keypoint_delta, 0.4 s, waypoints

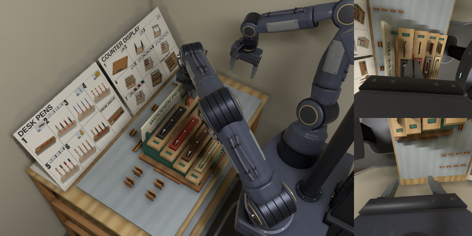R 268 1002 1015, 0 100 0, -84 0 54, 80. L 66 993 878, 6 99 9, 84 0 -54, 3. Base. Camera 2058, 0 79 61, 100 -1 0

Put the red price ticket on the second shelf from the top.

R500500500 L539558511499499507506499502 B500500500
